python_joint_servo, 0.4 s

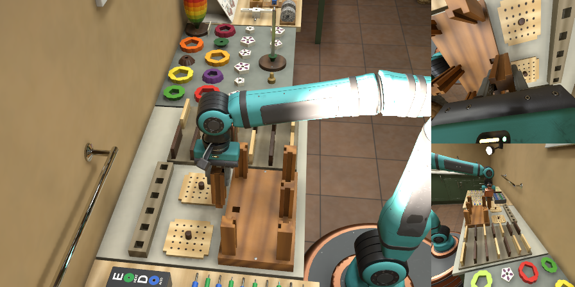R joints 19 -12 111 0 80 95, 508 -157 963, 1 0 -100, 91 -41 1, 36. Camera 723 760 1928, -17 -73 -66, -96 27 -5
arm.servo_j([0.339, -0.208, 1.939, 0.002, 1.401, 1.656])
arm.gripper.move(0.036)

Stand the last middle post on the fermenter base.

arm.servo_j([0.364, -0.276, 2.026, -0.002, 1.390, 1.631])
arm.gripper.move(0.000)
